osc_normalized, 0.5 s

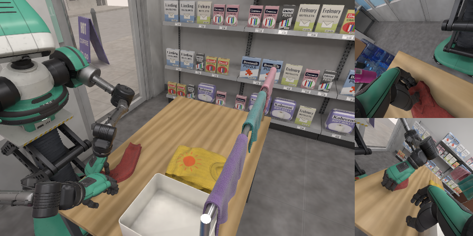R 585 -175 98, -1 17 -98, -9 98 17, 35, tips 15 22 124, 21 72 125, 4 72 125, -13 72 121, -27 75 110. L 473 -66 18, 13 27 -96, 43 85 30, 12, tips 16 -36 122, 21 -62 124, 4 -65 124, -12 -63 122, -28 -65 109. Base. Camera 1003 -428 666, -40 74 -55, 88 47 -2

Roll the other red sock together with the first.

[0.000, 0.000, 0.000, 0.000, 0.000, 0.000, 0.27, 0.000, 0.000, 0.000, 0.000, 0.000, 0.000, 0.000, 0.000, 0.000, 0.000, 0.000, 0.000, 0.000, 0.000, 0.000, 0.013, 0.017, -0.001, 0.074, -0.041, 0.000, 0.91, 0.001, -0.021, 0.003, 0.000, 0.020, 0.000, 0.000, 0.025, 0.000, 0.000, 0.018, 0.000, -0.001, 0.020, 0.000, 0.000, 0.000, 0.000]
